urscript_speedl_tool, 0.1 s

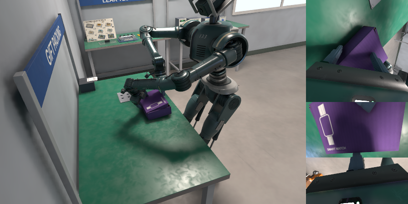R 30 630 1109, 12 95 -29, -30 31 90, 0. L -100 663 1083, 27 83 48, 43 -55 71, 85. Base. Camera 718, -3 53 85, 100 6 0

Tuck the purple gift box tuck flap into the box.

speedl(in_tool([0.001, 0.020, 0.060, 0.00, 0.00, 0.00]), a=5) # right
rq_move(255) # right
speedl(in_tool([0.000, 0.000, 0.000, 0.00, 0.00, 0.00]), a=5) # left
rq_move(60) # left
set_base([0.000, 0.000, 0.00])
